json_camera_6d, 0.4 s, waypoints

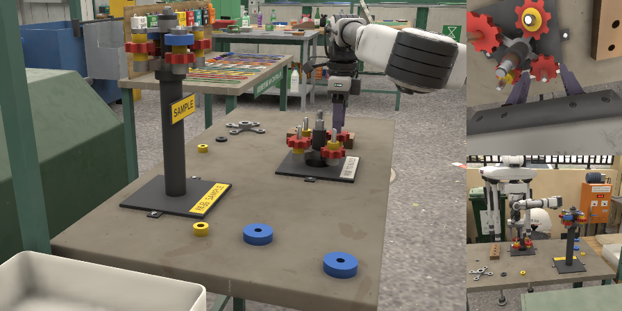R 253 -74 1180, 1 94 33, 32 -31 89, 54. Base. Camera 1265, 0 -94 -33
{"arm": {"position": [0.253, -0.074, 1.180], "rotation": [-0.948, -0.097, 0.304, 0.319, -0.314, 0.894], "gripper": 0.054}, "base": [0.000, 0.000, 0.000]}

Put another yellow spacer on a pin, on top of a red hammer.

{"arm": {"position": [0.238, -0.153, 1.157], "rotation": [-0.948, -0.098, 0.304, 0.319, -0.313, 0.895], "gripper": 0.047}, "base": [0.000, 0.000, 0.000]}
